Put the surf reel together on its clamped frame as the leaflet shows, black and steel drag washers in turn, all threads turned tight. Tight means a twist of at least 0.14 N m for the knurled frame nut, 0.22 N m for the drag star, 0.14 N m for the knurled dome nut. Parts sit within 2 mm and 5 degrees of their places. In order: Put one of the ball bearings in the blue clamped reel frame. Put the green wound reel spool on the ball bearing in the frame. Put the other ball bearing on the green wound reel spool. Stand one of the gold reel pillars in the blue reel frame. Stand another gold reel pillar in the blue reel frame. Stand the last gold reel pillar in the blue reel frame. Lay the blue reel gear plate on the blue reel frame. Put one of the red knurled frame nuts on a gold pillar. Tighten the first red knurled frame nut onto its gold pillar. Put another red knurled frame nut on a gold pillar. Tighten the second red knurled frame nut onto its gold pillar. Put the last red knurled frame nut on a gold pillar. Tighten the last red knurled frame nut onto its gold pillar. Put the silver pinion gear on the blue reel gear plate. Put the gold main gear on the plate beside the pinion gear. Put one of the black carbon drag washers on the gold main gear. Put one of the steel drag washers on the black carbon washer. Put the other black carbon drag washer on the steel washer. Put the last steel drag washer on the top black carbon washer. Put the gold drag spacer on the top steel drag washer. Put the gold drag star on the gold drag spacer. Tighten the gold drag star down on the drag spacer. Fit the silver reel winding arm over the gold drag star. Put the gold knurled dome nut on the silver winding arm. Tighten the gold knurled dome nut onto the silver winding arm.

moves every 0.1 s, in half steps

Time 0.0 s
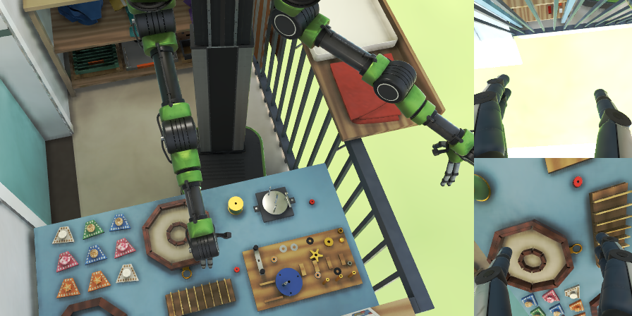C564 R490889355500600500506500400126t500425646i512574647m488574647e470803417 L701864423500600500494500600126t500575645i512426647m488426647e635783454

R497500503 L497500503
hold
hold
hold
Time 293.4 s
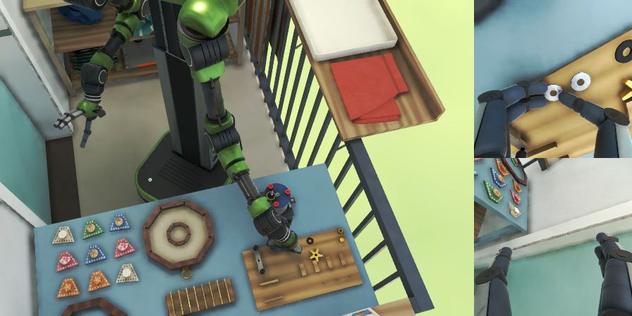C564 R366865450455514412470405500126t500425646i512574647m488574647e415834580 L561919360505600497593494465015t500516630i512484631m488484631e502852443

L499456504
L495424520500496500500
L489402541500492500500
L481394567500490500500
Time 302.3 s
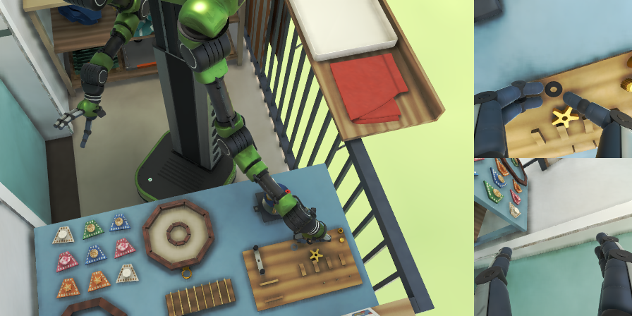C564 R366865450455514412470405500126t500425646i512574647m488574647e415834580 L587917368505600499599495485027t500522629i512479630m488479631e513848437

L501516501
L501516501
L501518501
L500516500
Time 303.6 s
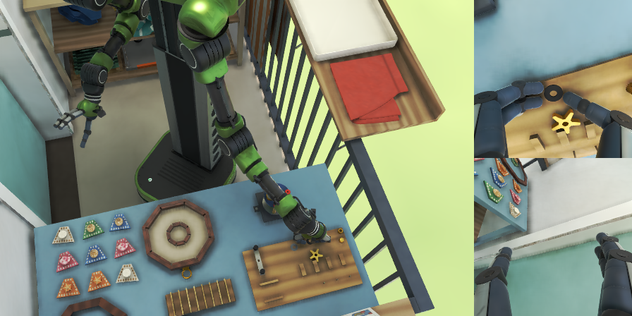C564 R366865450455514412470405500126t500425646i512574647m488574647e415834580 L587919368505600499599495485027t500523629i512479630m488478631e514847437

L500508500
L500510500
L500502500500500500500
hold
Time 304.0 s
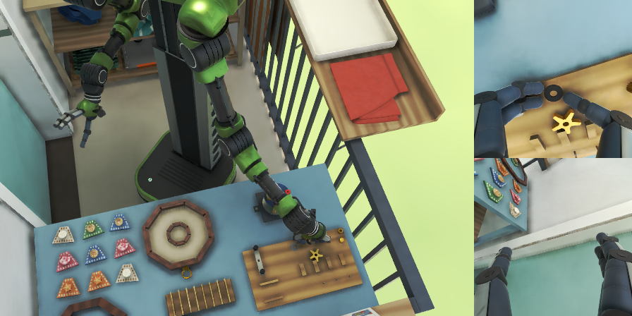C564 R366865450455514412470405500126t500425646i512574647m488574647e415834580 L587919368505600499599495485027t500523629i512479630m488479630e514847437

hold
Li500499501
Lm500500501
hold
Lt500495500i500505500m500505500
hold
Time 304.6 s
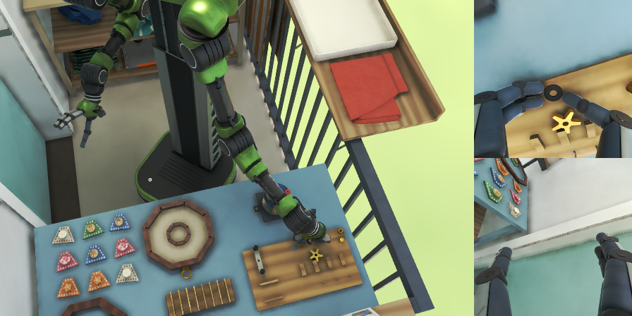C564 R366865450455514412470405500126t500425646i512574647m488574647e415834580 L587919368505600499599495485023t500521629i512480631m488480631e514847437

Lt500495500i500505500m500505500
Lt500495500i500505500m500505500
Lt500495500i500505500m500505500
Lt500495500i500505500m500505500
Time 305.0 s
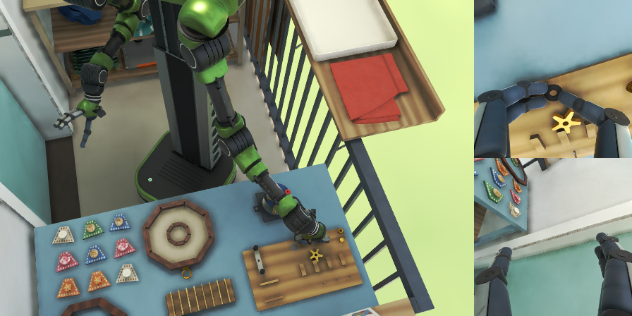C564 R366865450455514412470405500126t500425646i512574647m488574647e415834580 L587919368505600499599495485015t500516630i512484631m488484631e514847437

Lt500499499i500501499m500501499
Lt500497497i500502498m500503498
Lt500496497i500503498
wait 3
L500482500
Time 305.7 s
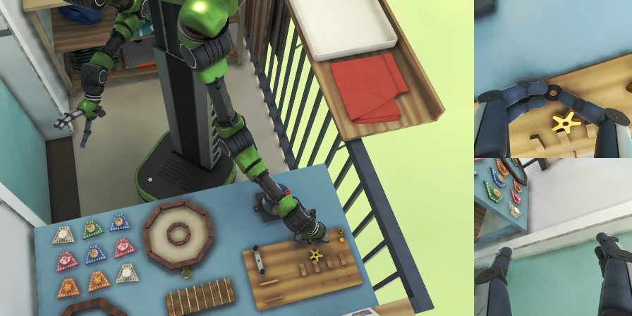C564 R366865450455514412470405500126t500425646i512574647m488574647e415834580 L587919368505600499599495485015t500516629i512484631m488484631e514847437

L497460503
L488430513
L473410527
L452404546
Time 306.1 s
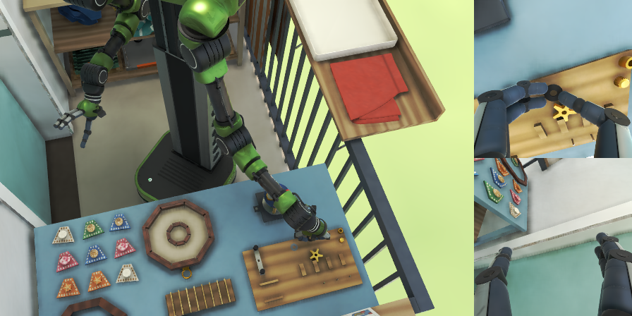C564 R366865450455514412470405500126t500425646i512574647m488574647e415834580 L585910369505600499599495485015t500516629i512484631m488484631e511849440

L436406561500502500500
L422412572
L414416578
L410420583
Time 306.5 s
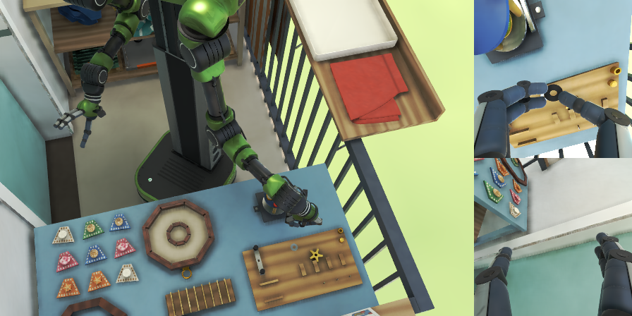C564 R366865450455514412470405500126t500425646i512574647m488574647e415834580 L575896379506600498599494484015t500516629i512484631m488484631e502854450

L410424586501502501500
L409426587
L409428587
L408434584
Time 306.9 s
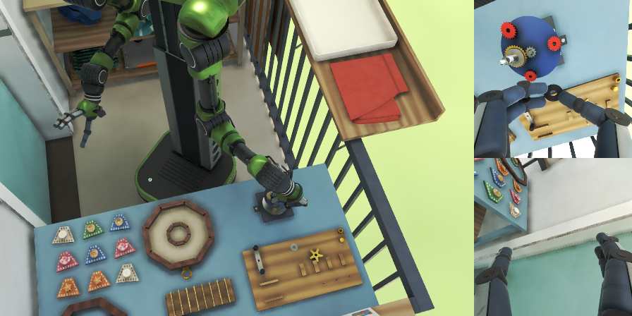C564 R366865450455514412470405500126t500425646i512574647m488574647e415834580 L560884392506600498598494483015t500516629i512484631m488484631e492856463

L417446578
L437474559
L463502537
L481518518
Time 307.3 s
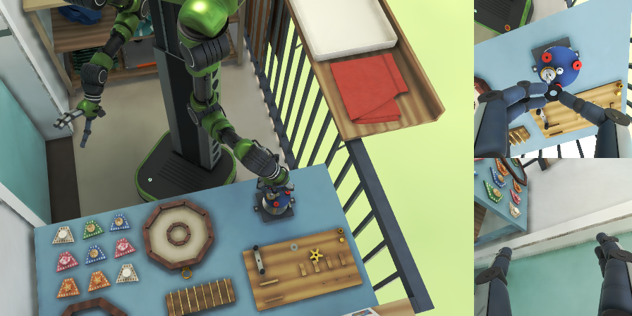C564 R366865450455514412470405500126t500425646i512574647m488574647e415834580 L549877403506600499598494483015t500516629i512484631m488484631e485856473

L493518507
hold
hold
hold
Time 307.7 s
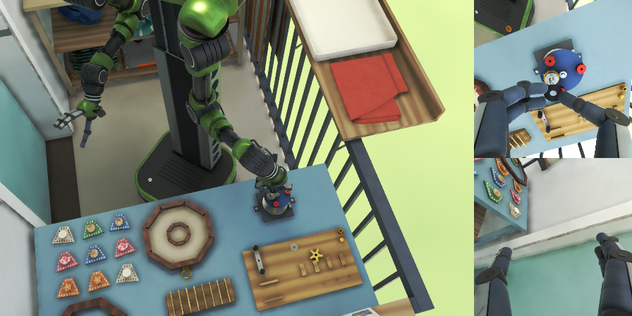C564 R366865450455514412470405500126t500425646i512574647m488574647e415834580 L549879403505600499598495483015t500516629i512484631m488484631e484856475

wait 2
L500506500
L499510499
L499514499503500500500
L499516499
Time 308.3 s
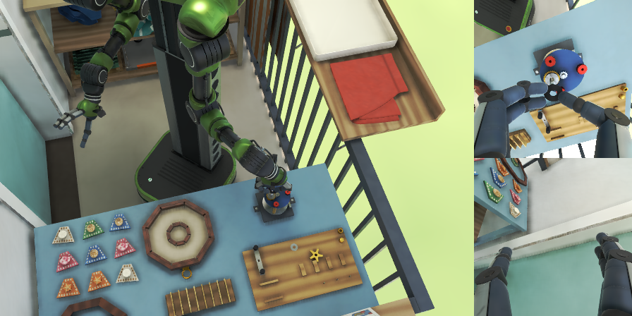C564 R366865450455514412470405500126t500425646i512574647m488574647e415834580 L549880403505600499598495483015t500516629i512484631m488484631e484855475

L500516500
L500518500501502499500
L499518501
L499518501501500499500
